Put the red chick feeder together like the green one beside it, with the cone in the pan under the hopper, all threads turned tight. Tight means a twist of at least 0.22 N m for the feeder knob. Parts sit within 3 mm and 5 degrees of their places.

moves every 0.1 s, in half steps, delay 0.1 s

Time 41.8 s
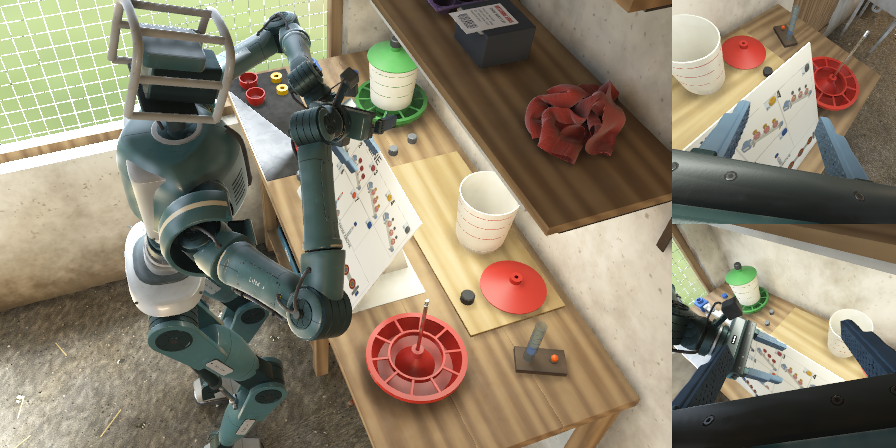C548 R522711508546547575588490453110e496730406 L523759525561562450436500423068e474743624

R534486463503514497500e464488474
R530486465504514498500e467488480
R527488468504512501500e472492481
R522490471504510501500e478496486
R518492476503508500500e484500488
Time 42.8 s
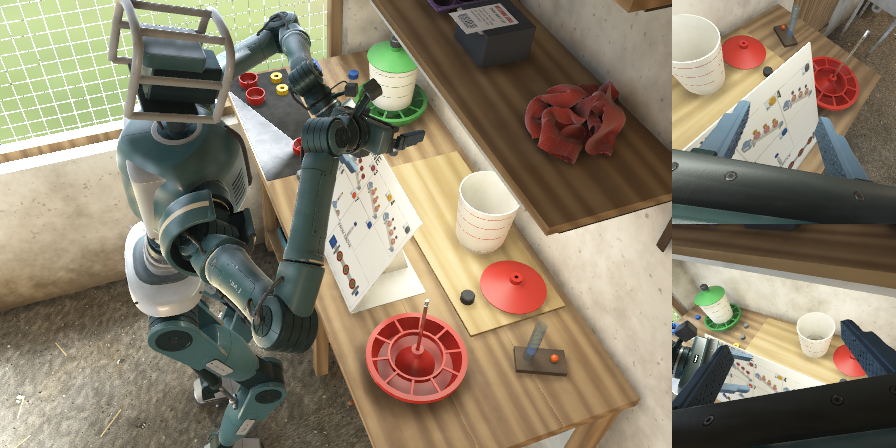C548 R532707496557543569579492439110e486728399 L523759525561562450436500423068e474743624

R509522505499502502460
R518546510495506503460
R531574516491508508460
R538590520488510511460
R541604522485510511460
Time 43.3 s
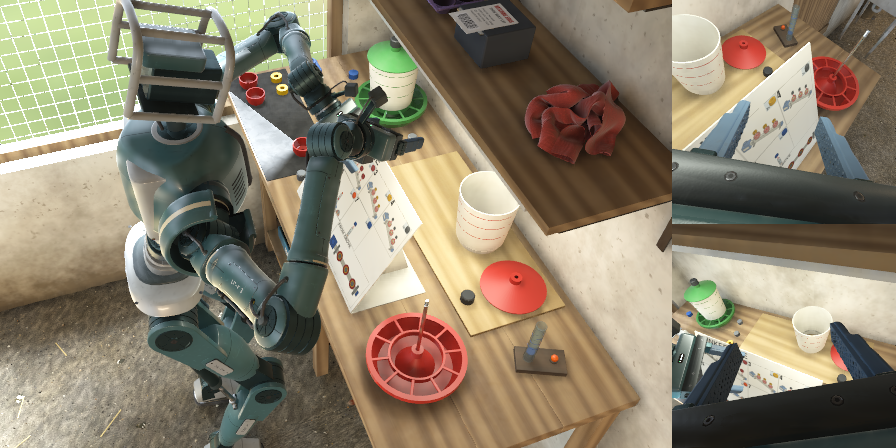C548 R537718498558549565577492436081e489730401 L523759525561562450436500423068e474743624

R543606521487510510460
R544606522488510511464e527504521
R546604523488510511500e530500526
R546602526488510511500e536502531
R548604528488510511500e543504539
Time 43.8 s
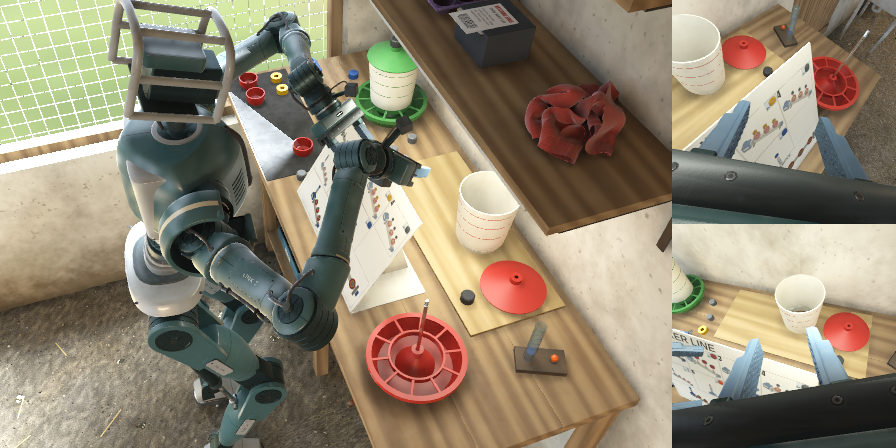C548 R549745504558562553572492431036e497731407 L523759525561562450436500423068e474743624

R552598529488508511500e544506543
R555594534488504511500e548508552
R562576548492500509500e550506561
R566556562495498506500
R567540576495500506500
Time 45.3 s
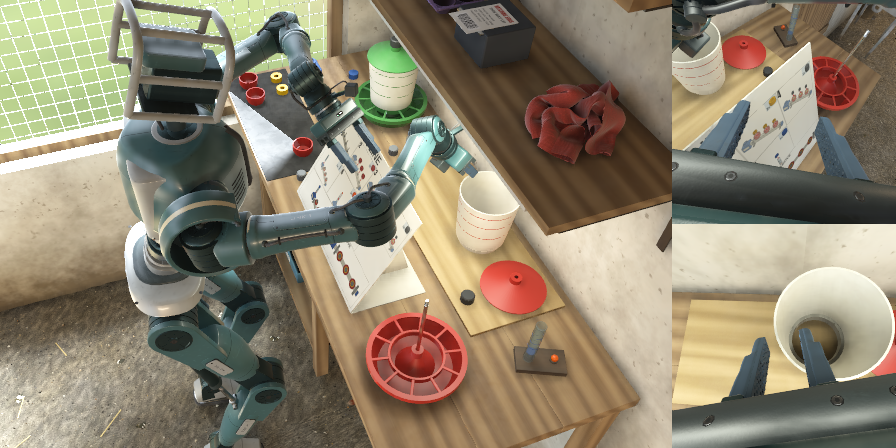C548 R586784548556578530555492417032e523737464 L523759525561562450436500423068e474743624

hold
hold
hold
R500498500
hold
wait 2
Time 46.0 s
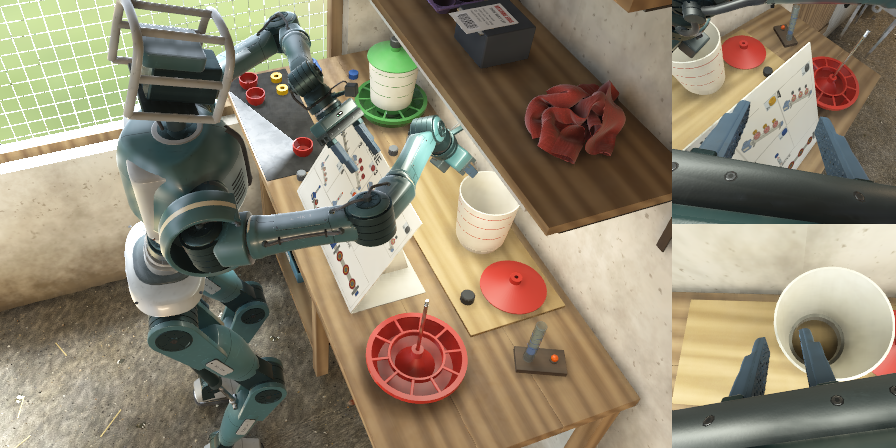C548 R585784548556578530555492417032e522737464 L523759525561562450436500423068e474743624

R506514508e500500513
R513530516
R514540520
R517542517
R518542516
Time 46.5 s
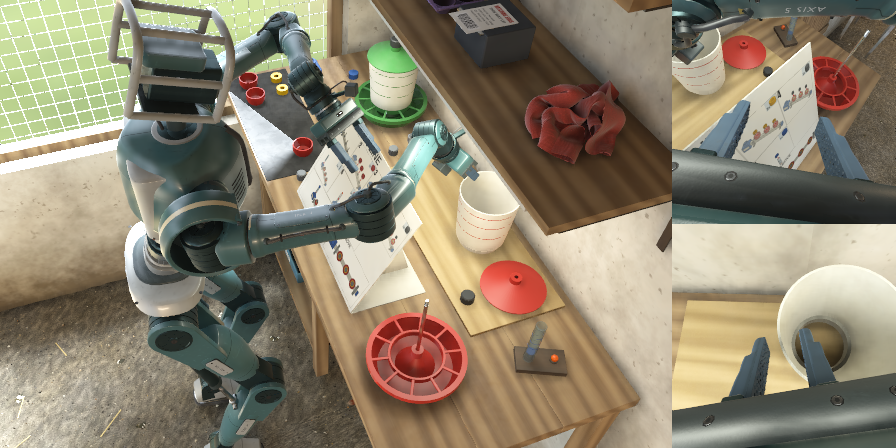C548 R588791551556578529555492417032e523741469 L523759525561562450436500423068e474743624

R518540513
R516536512
R513528509
R509516505
hold
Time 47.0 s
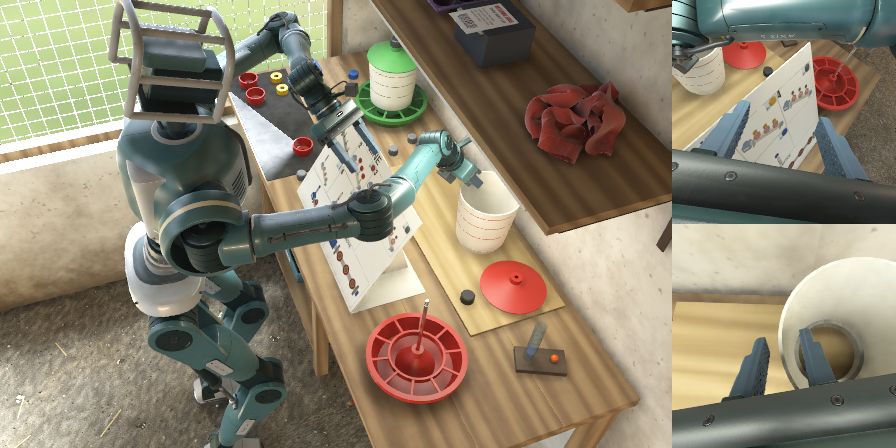C548 R592799554556578529555492417032e523746474 L523759525561562450436500423068e474743624

hold
R497500500500500500468
hold
R500500500
hold
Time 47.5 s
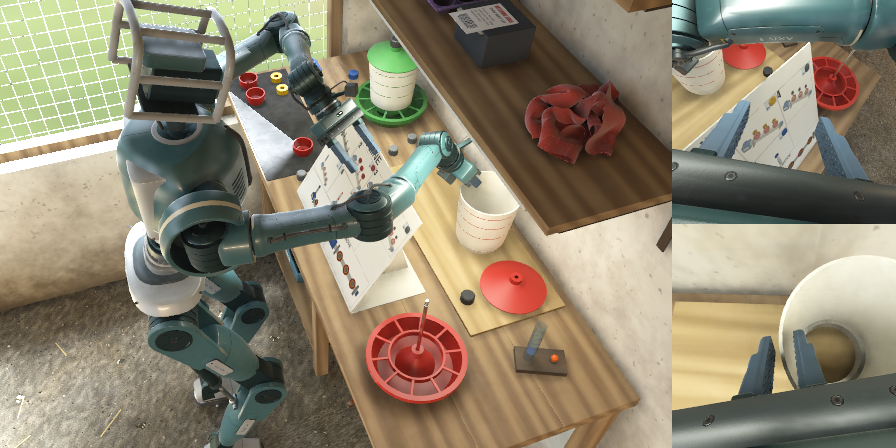C548 R592800554556578529555492417011e523746474 L523759525561562450436500423068e474743624

hold
hold
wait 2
R500480497
R501458490
R502438464501506498500
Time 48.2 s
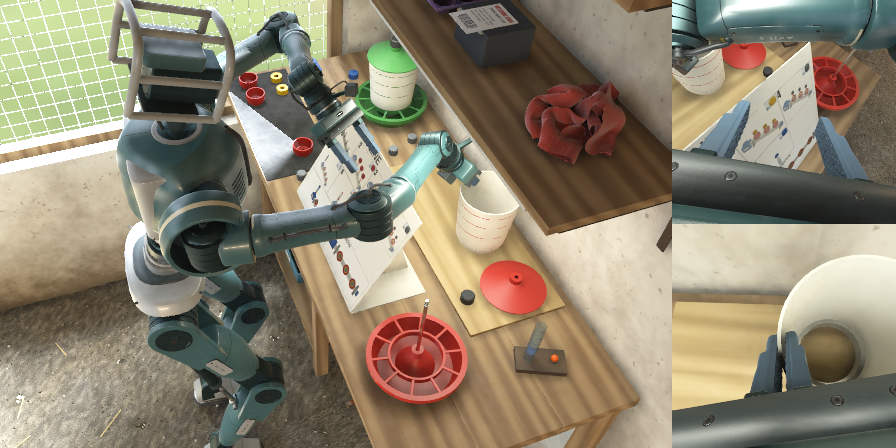C548 R592797554555578530555492417006e523744473 L523759525561562450436500423068e474743624

R498434435500510500500
R499440409500514500500
R498454398500516500500
R497468392498518499500
R497472390498518499500
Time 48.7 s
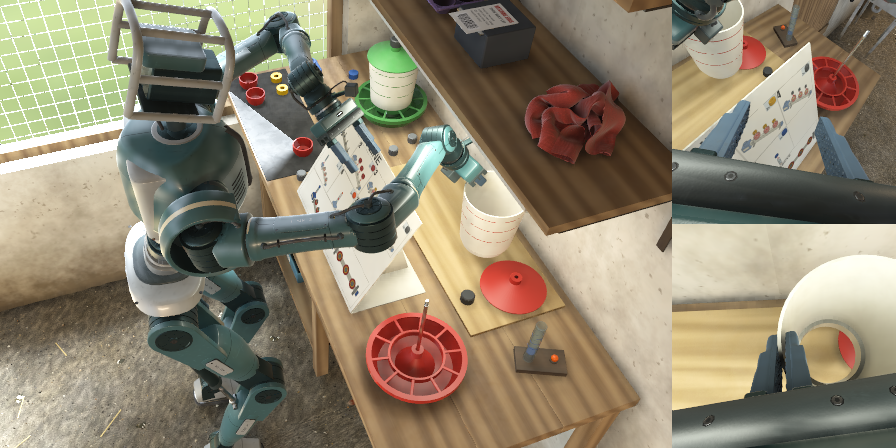C548 R592783534559577524546493411006e522736453 L523759525561562450436500423068e474743624

R496476388500518500500e481478418
R494480387499518502500
R492482390497520500500
R490482389497520500500
R487482389500520500500
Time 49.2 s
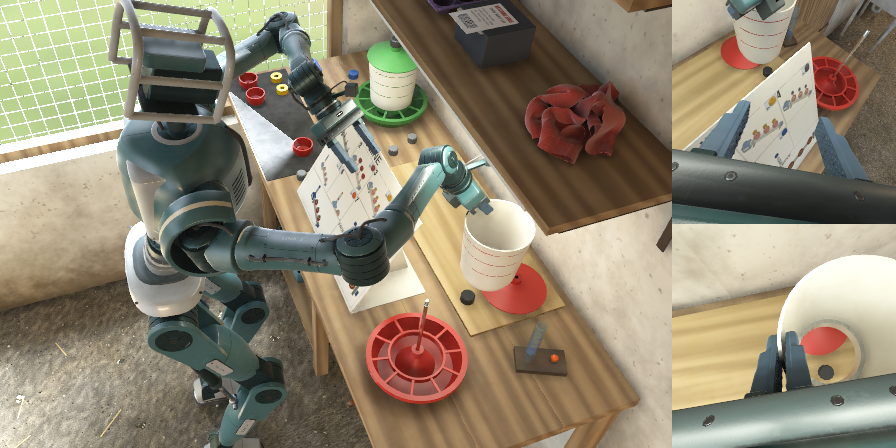C548 R590778505562577513530492405006e515732432 L523759525560562450436500423068e474743624

R487484386500520500500
R484486386498522499500e459498431
R483488388498522499500e457500434
R479488392500522500500e456506438
R477488391499522502500e454510443
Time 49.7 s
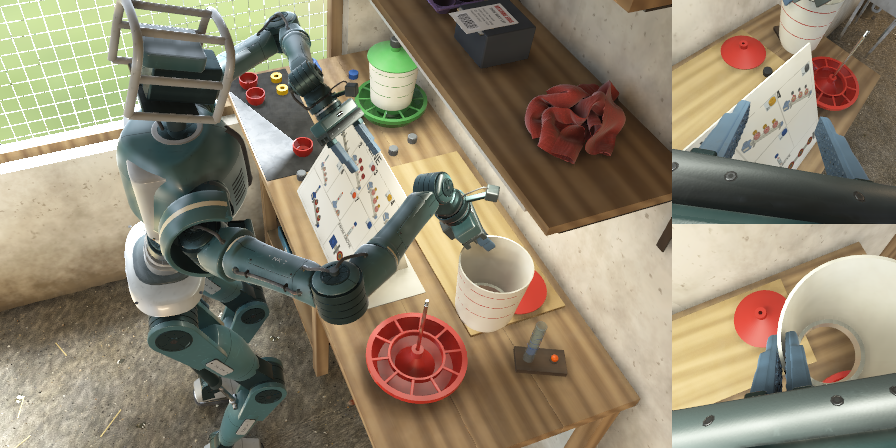C548 R586774475564577502512493401006e504733413 L523759525561562450436500423068e474743624

R476480393500522500500
R475470394498522499500
R473454406498520499500
R470436419497518500500
R469416444499514502500
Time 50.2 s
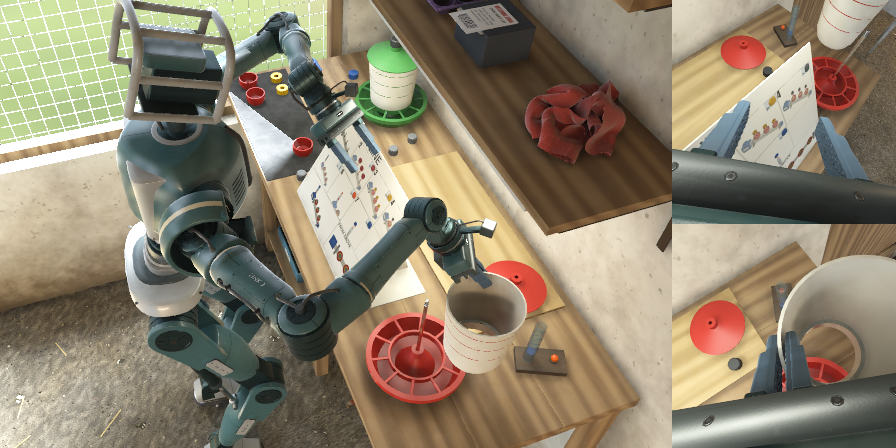C548 R579766448563577489492493401006e492736401 L523759525560562450436500423068e474743624

R471404470500508500500
R471396497e495466506
R469398515e500454516
R459410536e506456521
R449426554499498502500e507460522
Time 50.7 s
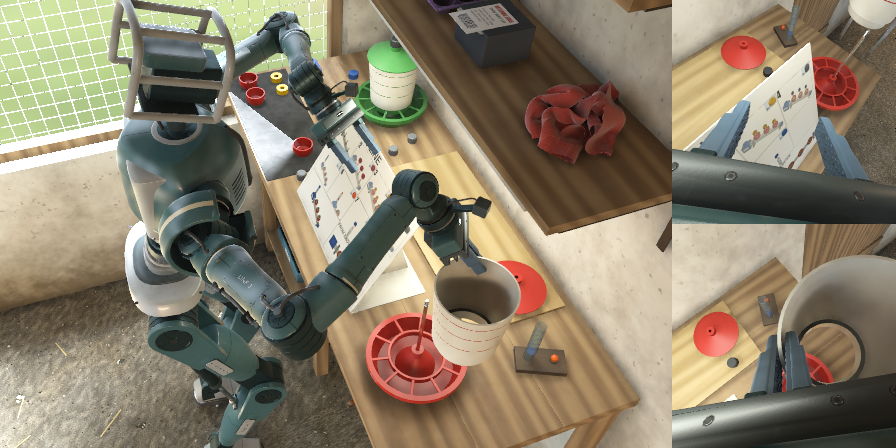C548 R570741445562577486487493401006e490728402 L523759525561562450436500423068e474743624

R443460567499496502500
R442488571499494502500
R454506560
R469508542
R485506521
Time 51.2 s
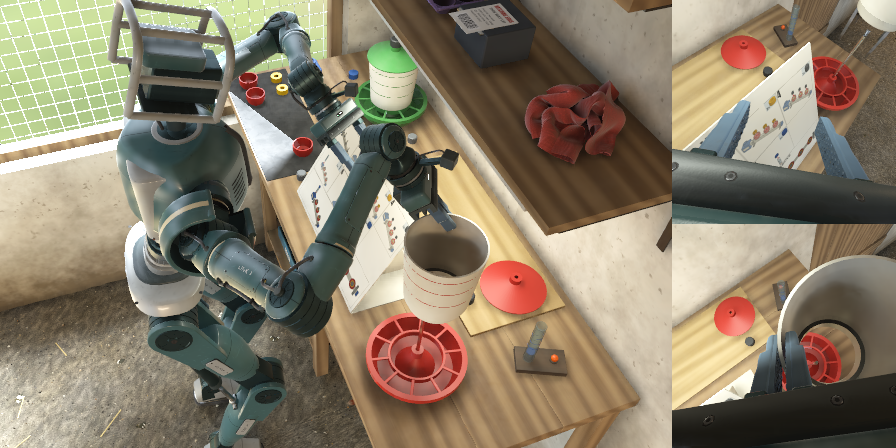C548 R557735461562578488490492401006e492722406 L523759525561562450436500423068e474743624

hold
R500500500
hold
hold
hold
R500518500
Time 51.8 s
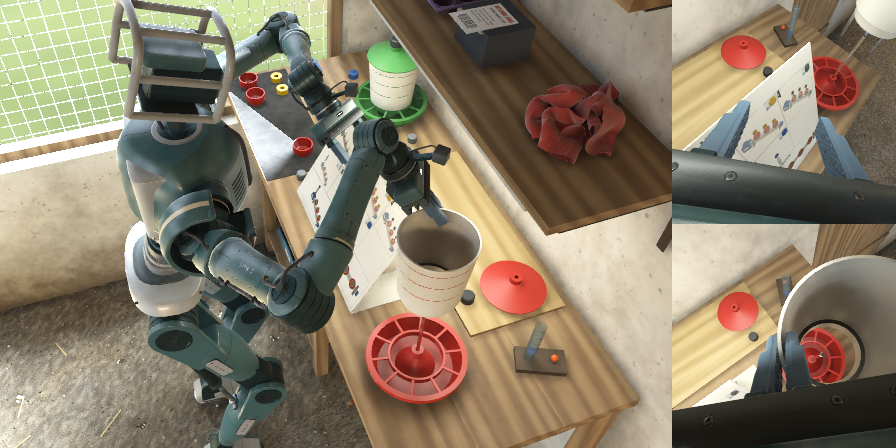C548 R556735462562578488490492401006e493722407 L523759525561562450436500423068e474743624

R500538500
R500564500
R498580499e494528482
R498592499500498500500e493532481
R498592499e496536483
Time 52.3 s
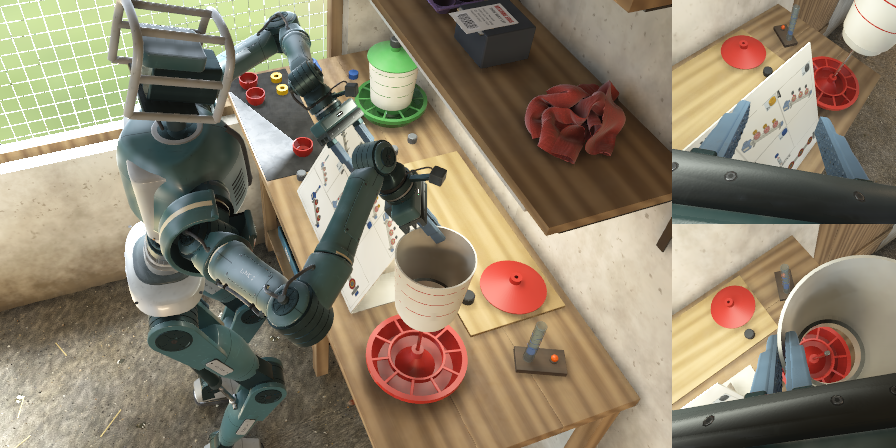C548 R556752462562578488491493401006e492729403 L523759525561562450436500423068e474743624

R499594502e497534485
R499596502e501532490
R499590502e502528494
R498584499e501526493
R498564499e501518496
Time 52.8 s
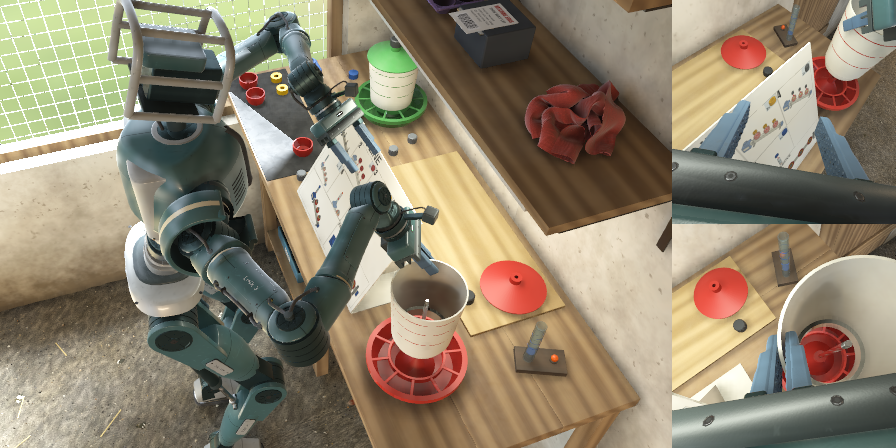C548 R556776462562577489491493401006e492737400 L523759525561562450436500423068e474743624

R498544499
R499520502
hold
hold
hold
R500516500
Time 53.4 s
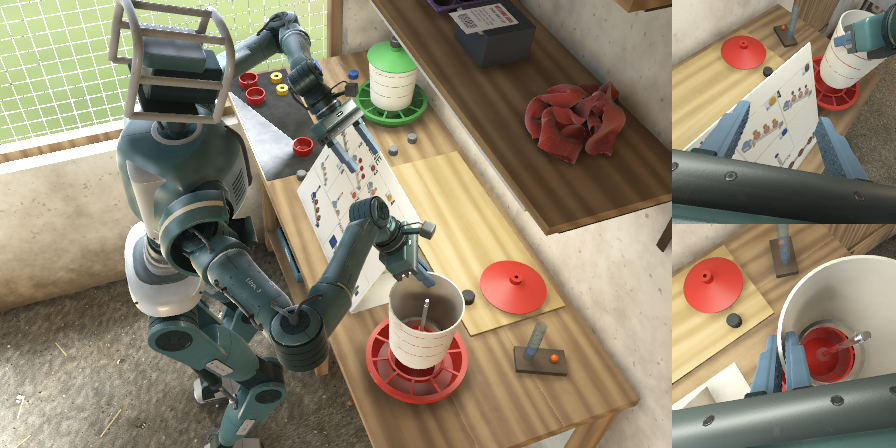C548 R556782463562578489491493401006e492739400 L523759525561562450436500423068e474743624

R502534501
R502544501
R502540501
R499538502
R497534500
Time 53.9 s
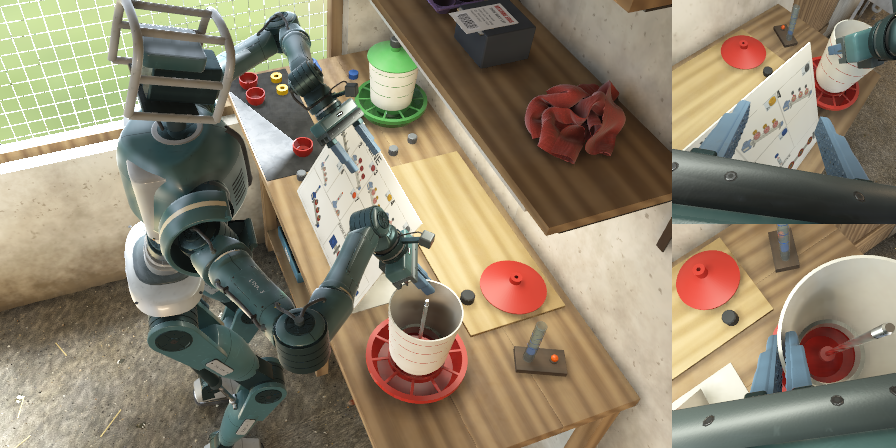C548 R556791463562578489491493401006e493742400 L523759525561562450436500423068e474743624

R497524500
R500512500500500500520
R500504500
hold
hold
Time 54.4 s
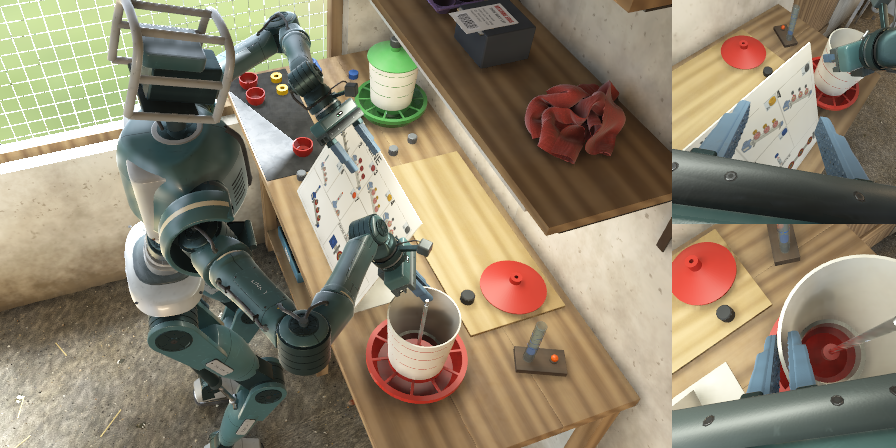C548 R556796463562578489491493401019e494743400 L523759525561562450436500423068e474743624

hold
hold
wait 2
R489482501
R477462502
R465438504e485480493
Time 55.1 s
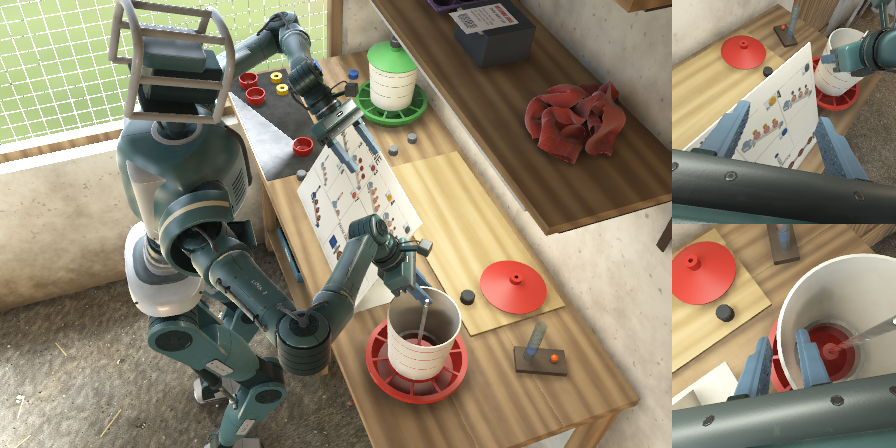C548 R555793463562578489491493401026e493742400 L523759525561562450436500423068e474743624

R462422507500498497524e484474494
R490412518501492490500
R529416528503486481500
R568434537507482477500
R590454540507478474500
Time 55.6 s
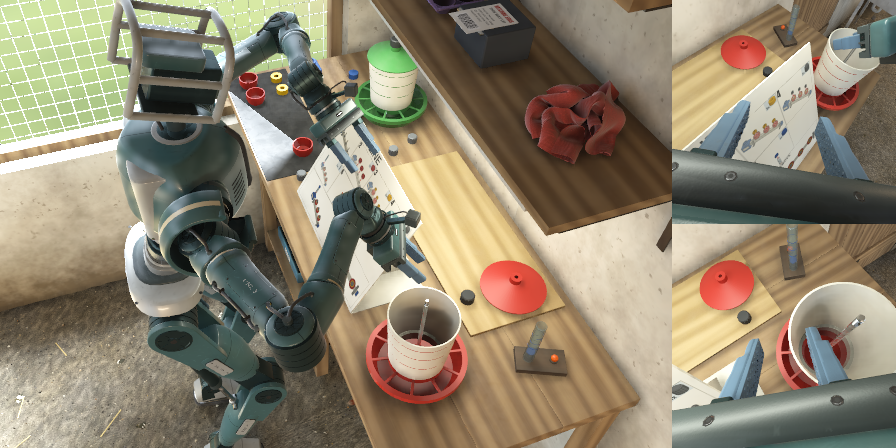C548 R554773467570572494497495400050e492737400 L522759525561562450436500423068e474743624

R602470540507478474500
R607480539508478475500e524498521
R606496533507480480500e526498522
R604512529506480481500e530506526
R599532529503480487500e535512530
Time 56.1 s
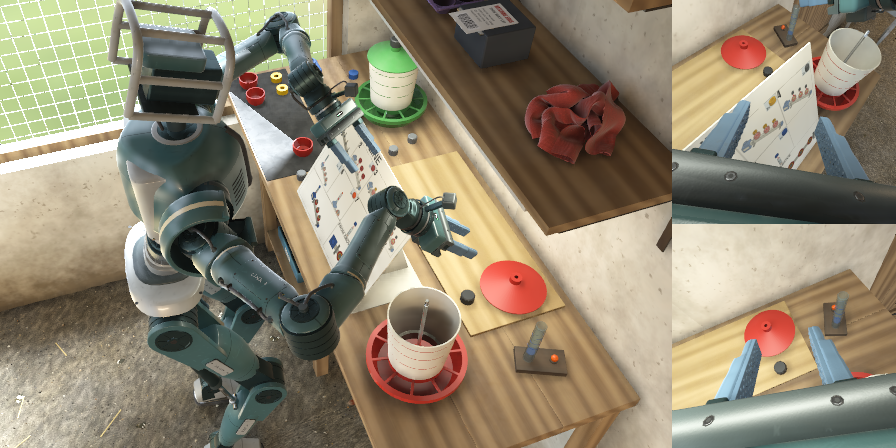C548 R580767477582556512515499401050e499737406 L523759525561562450436500423068e474743624

R592550528502478491500e537516534
R579568531500478497500
R564582533500478503500
R551594536498480509500
R540600537495484512500e541518554
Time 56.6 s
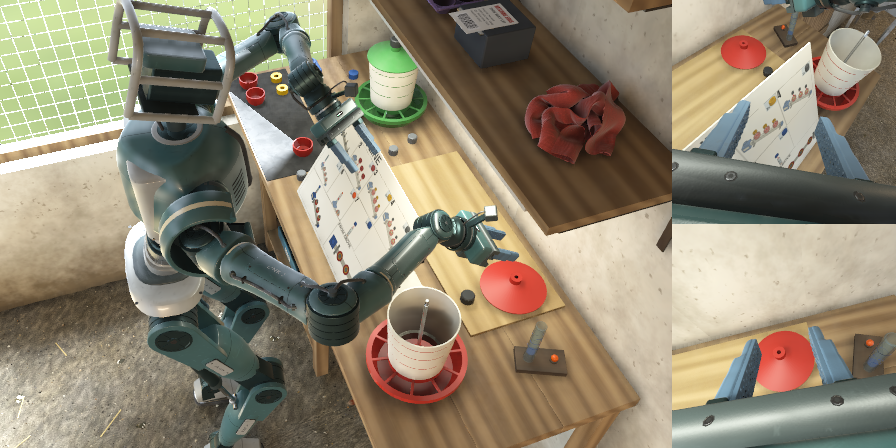C548 R601782485580553528533500406050e509742416 L523759525561562450436500423068e474743624

R530598536492494519500
R522592532489504525500
R516582530489510528500
R513572525491514526500
R513554516494512516500
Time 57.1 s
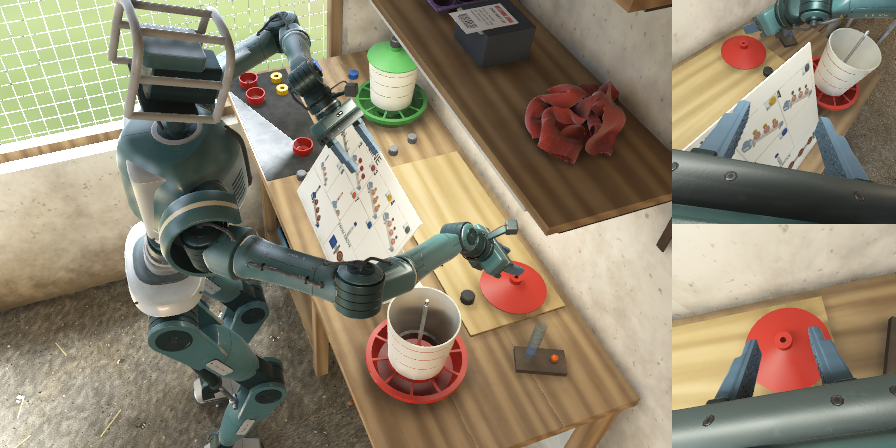C548 R608806494567570524534500406050e519746434 L523759525561562450436500423068e474743624

R512540510498506509500
R509522505
hold
hold
hold
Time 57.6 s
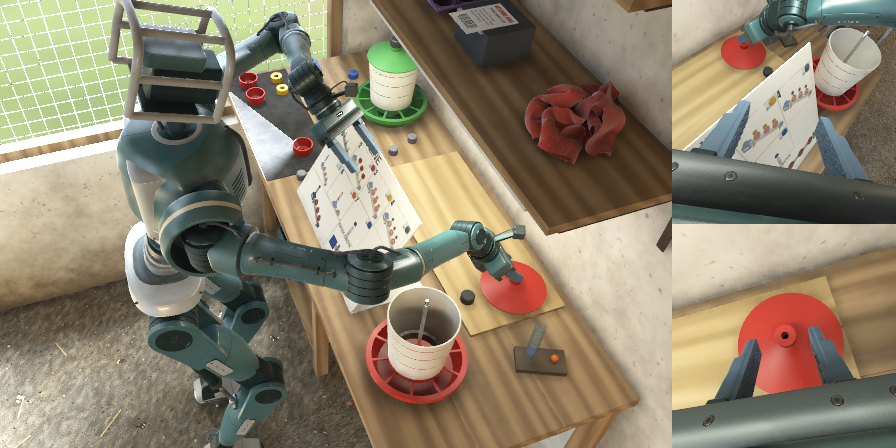C548 R610813496564575520530500405050e521749439 L523759525561562450436500423068e474743624

R507514501
R516530506500502500500
R518540510
R518538510
R518534507
R515526505
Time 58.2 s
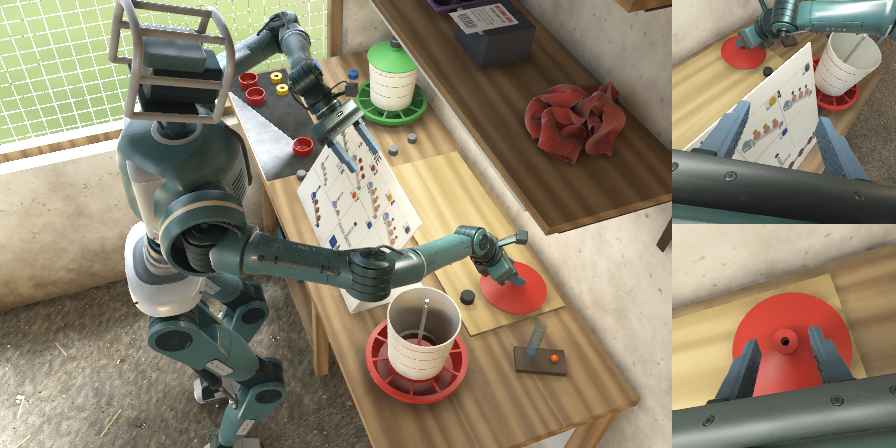C548 R614821498564575519529500404050e522755446 L523759525561562450436500423068e474743624

R509516502
hold
R500500500
R500500500498500499466
hold
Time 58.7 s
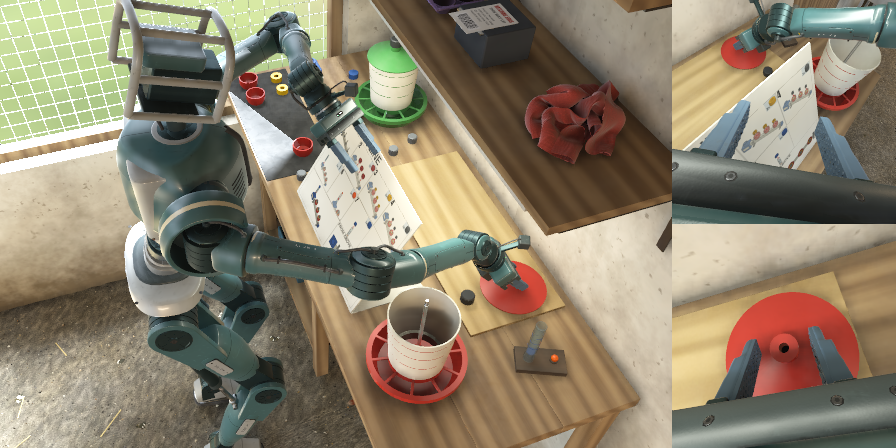C548 R615824498564575519529500404050e523757447 L523759525561562450436500423068e474743624

R500500500500500500500
hold
R500500500
hold
hold
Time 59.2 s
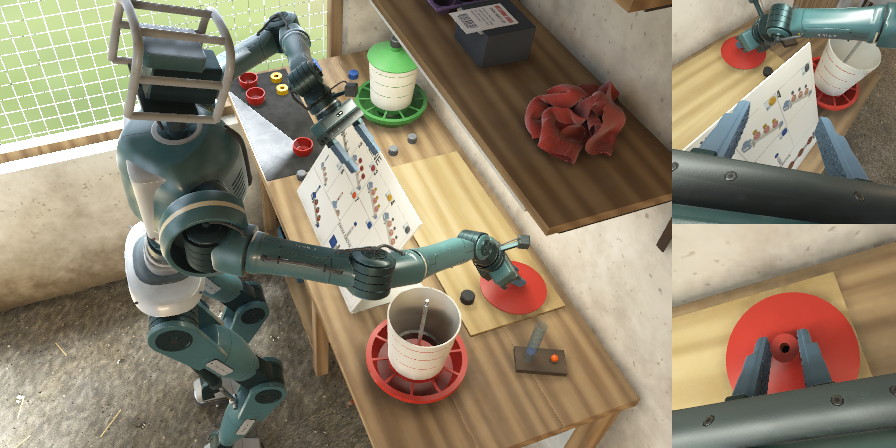C548 R616824498564574519529500404028e523757447 L523759525561562450436500423068e474743624

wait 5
R500482500e500484497
R497458497500502500500e499468489
R490428487500506500500e495454472
R482412474500510500500e491444461
R476406461500516500500e484438452
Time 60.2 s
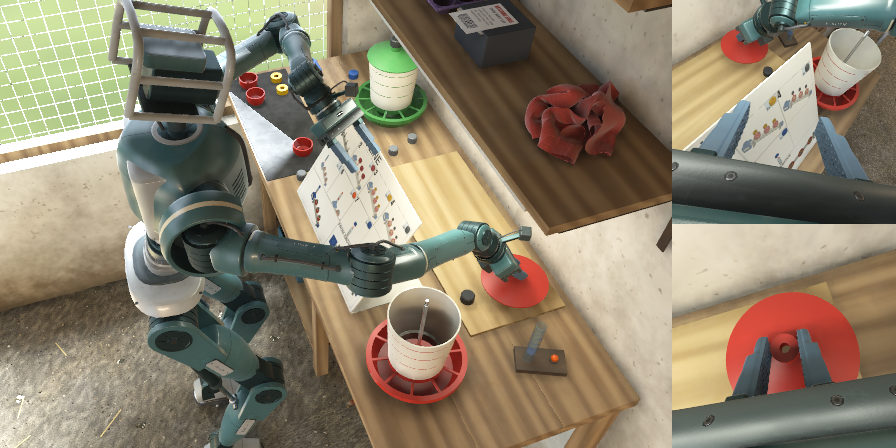C548 R614811495565574517525500403028e522748442 L523759525561562450436500423068e474743624

R469410453500520500500
R465414446500522500500
R462414443500526500500
R455416445500530500500
R449422449500532500500
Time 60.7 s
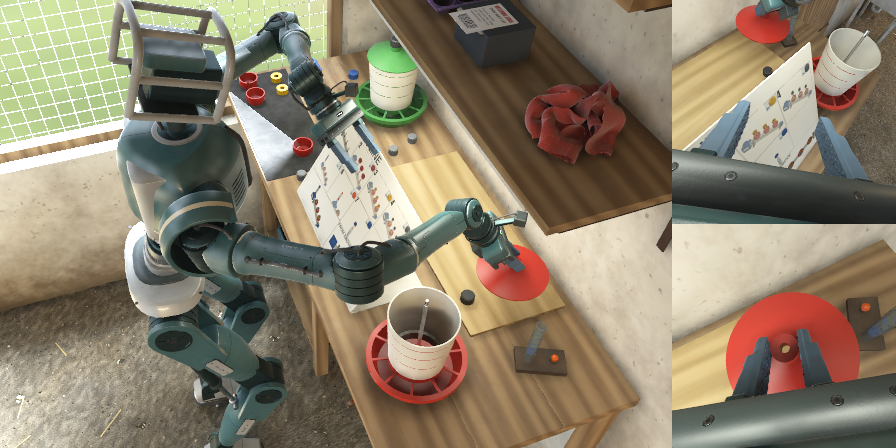C548 R604788482567574503504500400028e515735429 L523759525560562450436500423068e474743624

R444432455500536500500e472460468
R440444462500538500500e476462479
R435454471500538500500e481466489
R434462475499538502500
R431460475499538502500
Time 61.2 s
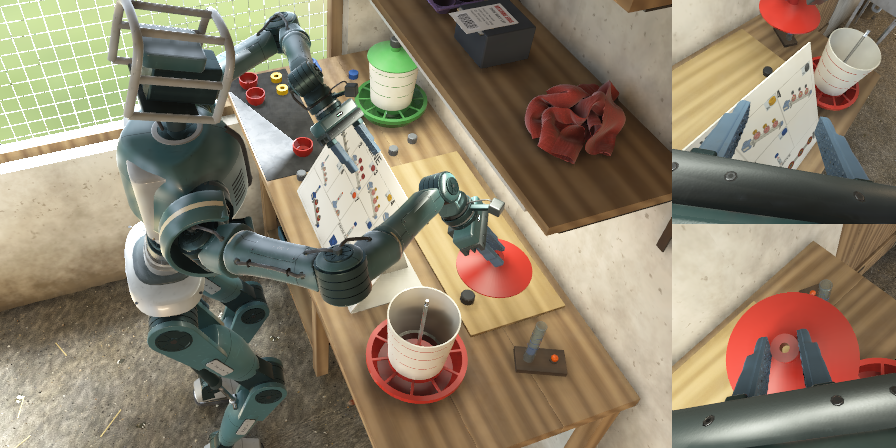C548 R588774473565574481472500404028e508726423 L523759525561562450436500423068e474743624

R429456476499536502500
R426452473499536502500
R427452474499534502500
R442460479499526502500
R458472485499518502500e489480498
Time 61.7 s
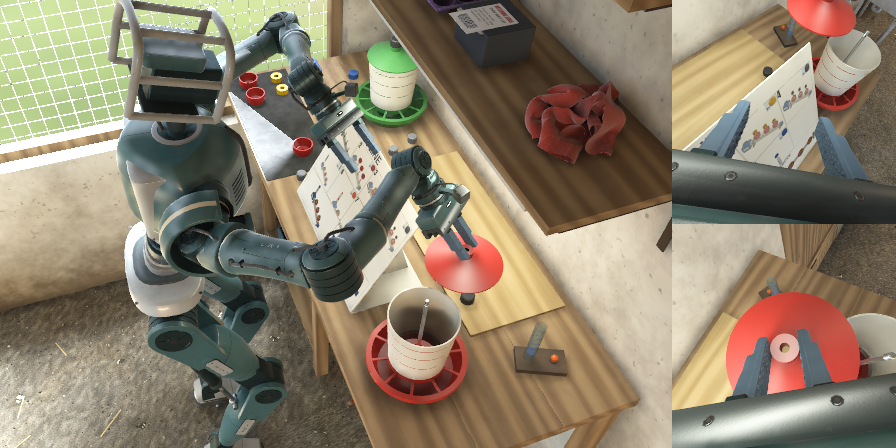C548 R570762467556574463446499416028e504720421 L523759525561562450436500423068e474743624

R478486492499510502500
hold
hold
hold
R489502485
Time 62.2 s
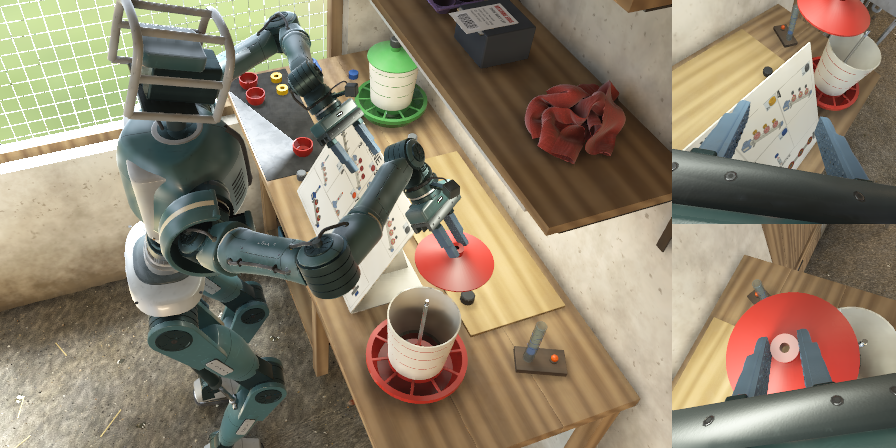C548 R567761465554574460442499418028e503718421 L523759525561562450436500423068e474743624

R476504469
R467504453
R462504446
R459506444502500501500
R460506445
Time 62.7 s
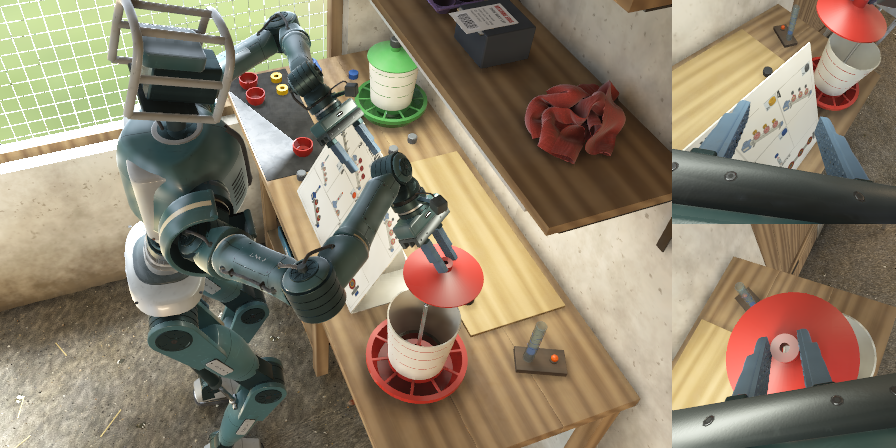C548 R559762454554575461442499418028e495723408 L523759525561562450436500423068e474743624

R465508449
R471510460500502500500
R483516477
R492522491
R498532499
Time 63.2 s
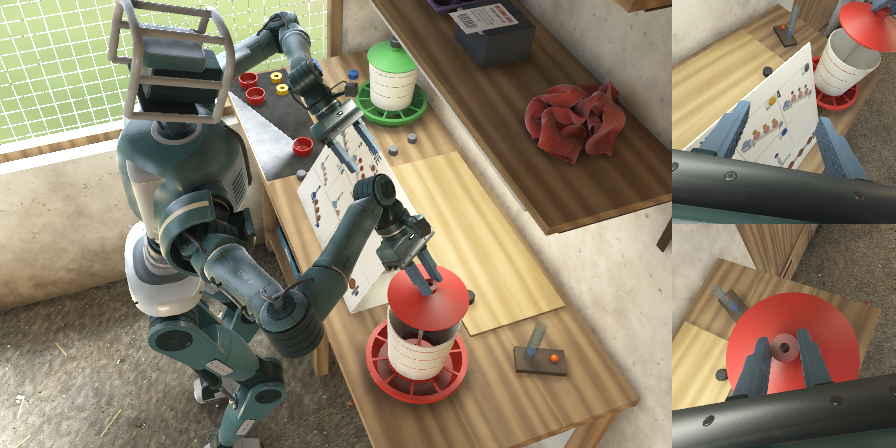C548 R553765445554575461442500419028e489730400 L523759525561562450436500423068e474743624

R500542500e500508497
R500548500e500508497
R500550500
R500546500
R500538500
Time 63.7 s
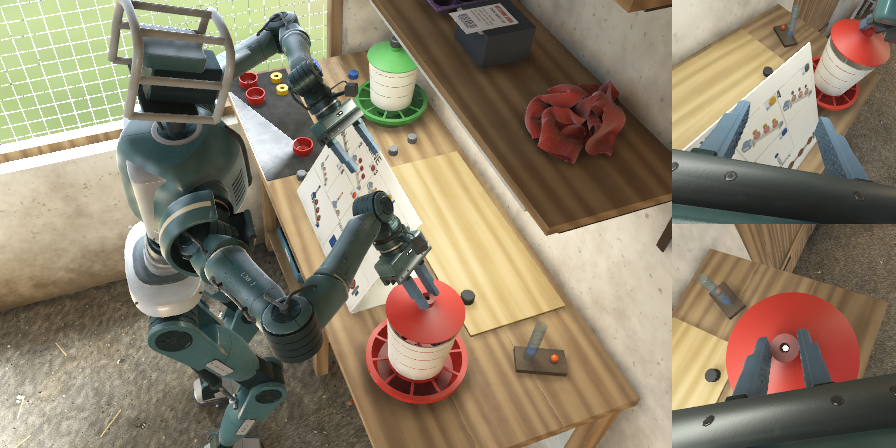C548 R553777445554575461442499419028e490733400 L523759525561562450436500423068e474743624

R500524500
R499512502500500500516
R499502502
R500496500
hold
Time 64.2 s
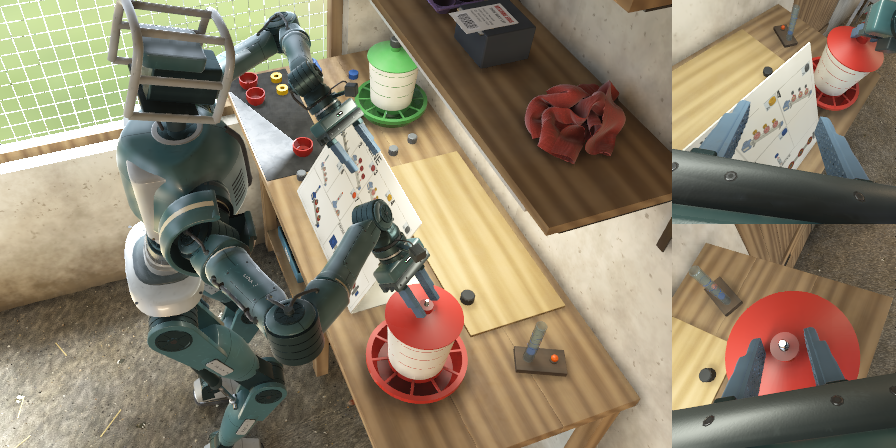C548 R553780445554575461442499419044e490734400 L523759525561562450436500423068e474743624

hold
hold
R487486510
R472470521
R456450536502498501500
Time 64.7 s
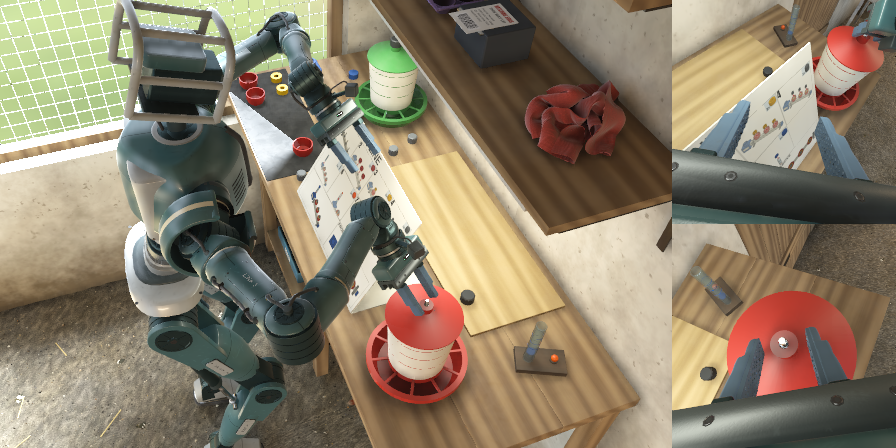C548 R550777447554575461442499419044e490733400 L523759525561562450436500423068e474743624

R453442549503496503504
R477450564508490512500e517452533
R507466575513484522500e525452542
R534482574515480526500
R548498567515478526500
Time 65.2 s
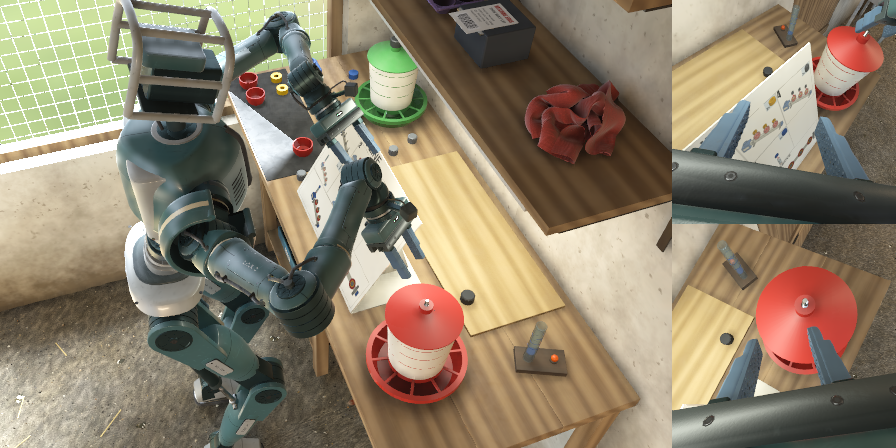C548 R547766464547584473451499413048e495722408 L523759525561562450436500423068e474743624

R557512554513476525500
R560522544510472522500
R564532533508468518500
R564542523505466515500
R565550513505466512500
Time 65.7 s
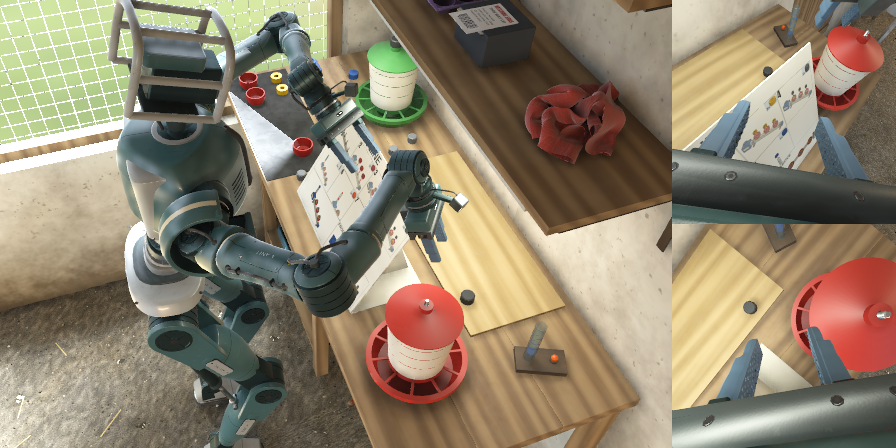C548 R563773475534593490475499403048e504725417 L523759525561562450436500423068e474743624

R562554508503464508500
R557558507501464508500e523522520
R553560512501464508500
R547560516499464510500
R540562521500464513500
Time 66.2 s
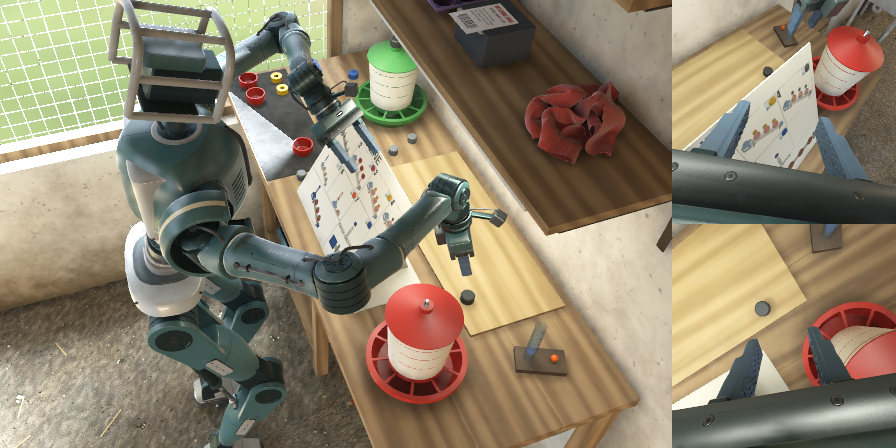C548 R577788478527596502507500400048e511731423 L523759525561562450436500423068e474743624

R532562527500464513500
R524562531497466513500
R518560531495466515500
R513558527495466515500
R510556522494466513500
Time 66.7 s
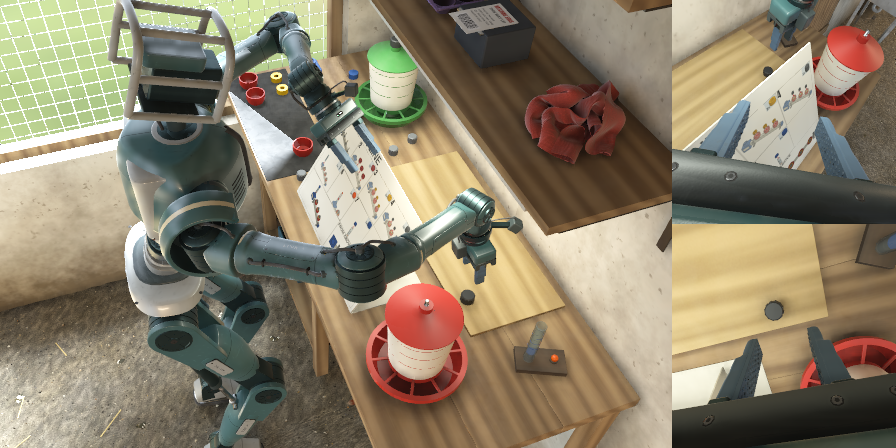C548 R584804485512599505538500407048e519740436 L523759525561562450436500423068e474743624

R508552518493466515500
R507554514491466513500
R505556512492470512500
R505552507493480508500
R502544504497490503500
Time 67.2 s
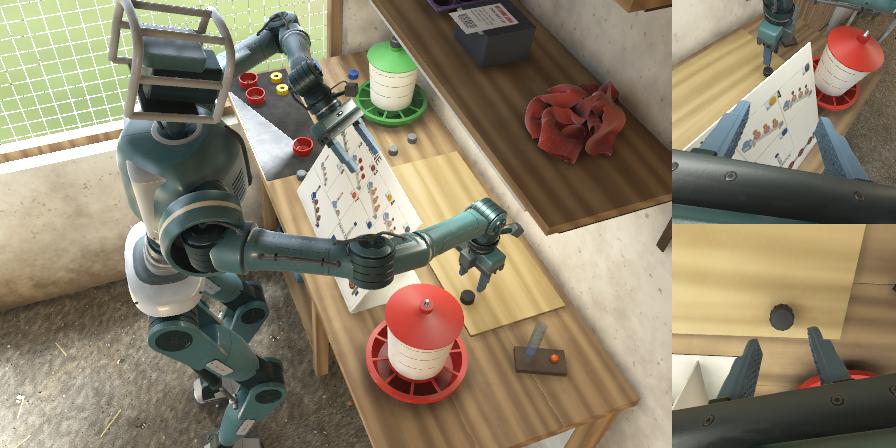C548 R585818489500600500561500421048e523749449 L523759525561562450436500423068e474743624

R500526500500496500500
hold
hold
hold
R502516501500494500500
R500532503500488500500
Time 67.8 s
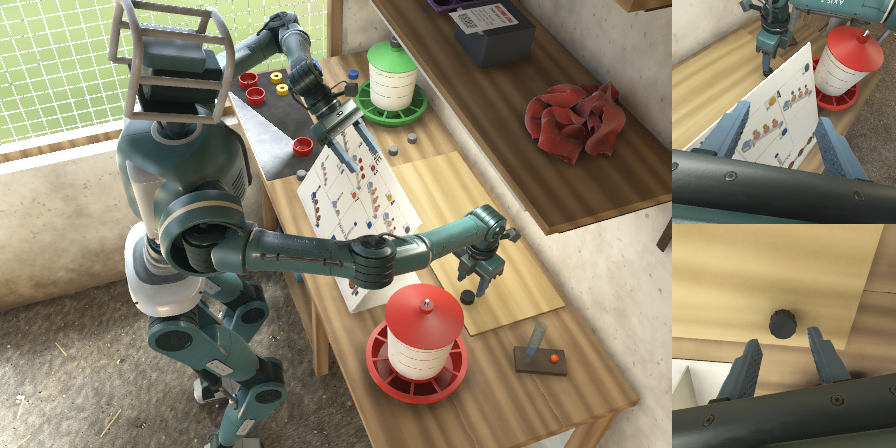C548 R585821489500600500562500422048e523752450 L523759525561562450436500423068e474743624

R499544502499490502500
R500544500500494500500
R500542500
R500532500
R499520502
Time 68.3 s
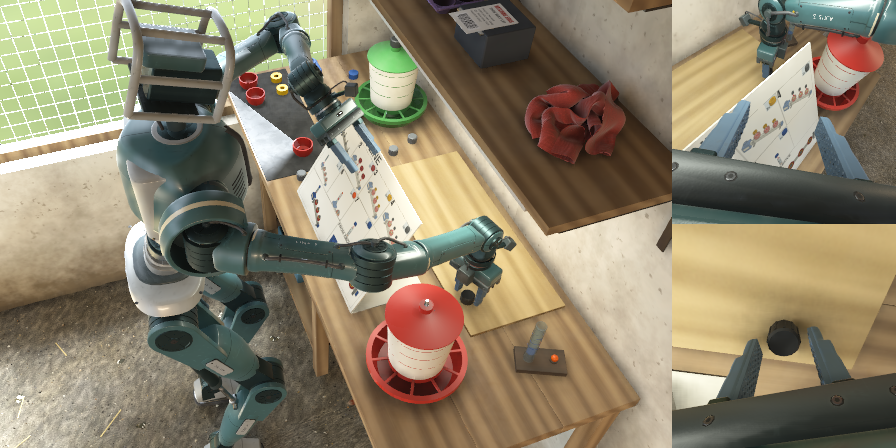C548 R585832489500600500567500426048e523758452 L523759525561562450436500423068e474743624

hold
hold
R500498500500500500460
R500500500500500500460
R500500500500500500460
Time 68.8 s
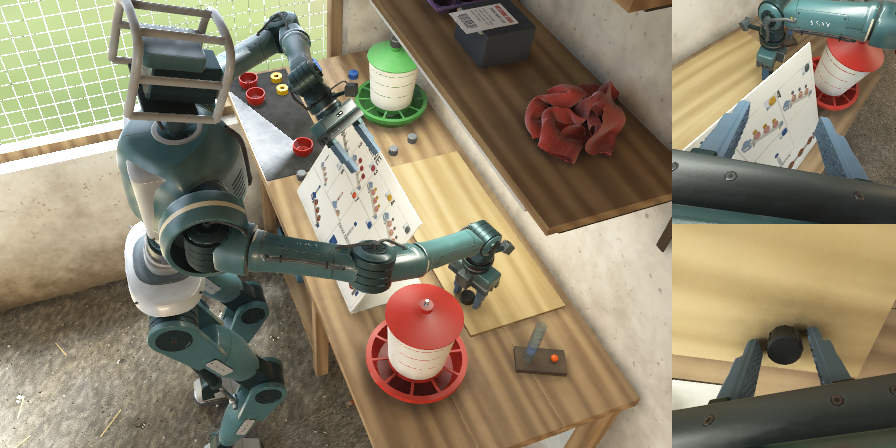C548 R585834489500600500567500426039e523758452 L523759525561562450436500423068e474743624

R500500500500500500466
hold
hold
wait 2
R501478498
R498452496500496500500
